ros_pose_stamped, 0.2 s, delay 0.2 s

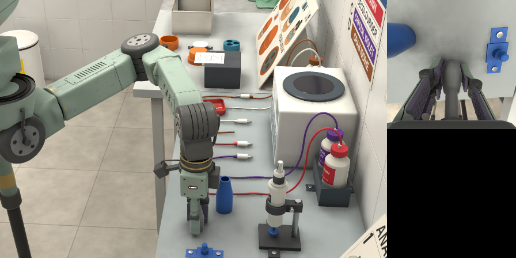R 631 -41 23, 0 0 -100, 1 -100 0, 28. Base. Camera 769 -941 824, -13 84 -53, 99 16 0
pose: {position: {x: 0.6310, y: -0.0415, z: 0.0233}, orientation: {x: -1.000, y: -0.003, z: -0.002, w: 0.000}}
gripper: {position: 0.0280}
base: {forward: 0.0000, left: 0.0000, turn_left: 0.000}

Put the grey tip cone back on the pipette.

pose: {position: {x: 0.6321, y: -0.0415, z: 0.0749}, orientation: {x: -0.979, y: -0.206, z: -0.002, w: 0.000}}
gripper: {position: 0.0141}
base: {forward: -0.0001, left: -0.0001, turn_left: 0.000}
